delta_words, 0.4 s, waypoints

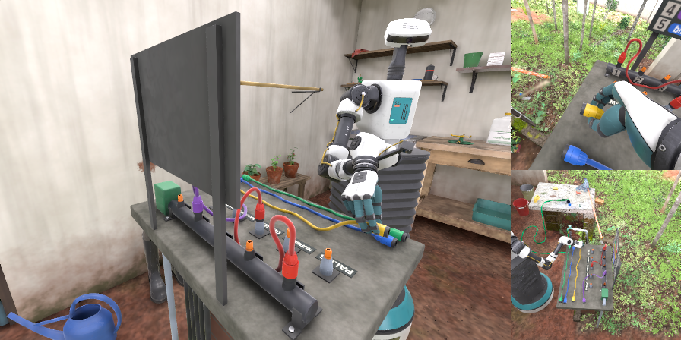R 292 283 489, 24 91 -35, -73 -7 -68, 19, tips 15 32 123, 23 67 125, 6 65 124, -10 42 57, -22 41 51. Base. Camera 358, 1 29 96, 100 -2 0

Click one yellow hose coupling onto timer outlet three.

R left 21 up 14 near 1 tipaway 3 ccw 2 tipleft 5 close 15t503520493i498488497m500492497r500501499l501499500 B500500500
